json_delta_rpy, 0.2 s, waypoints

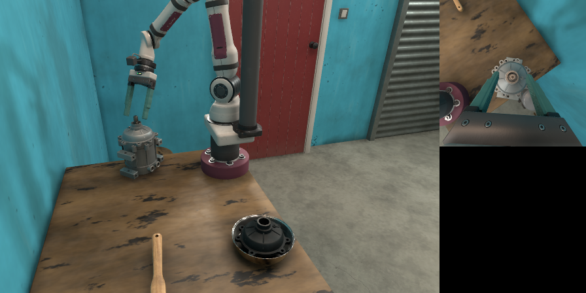R 282 -73 203, 30 37 -88, 78 -62 1, 60. Camera 280 920 576, -24 -85 -46, -96 27 0

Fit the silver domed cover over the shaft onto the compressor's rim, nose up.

{"arm": {"position": {"x": -6.3, "y": -7.6, "z": 40.0}, "rotation": {"roll": 0.1, "pitch": 0.1, "yaw": 0.1}}}
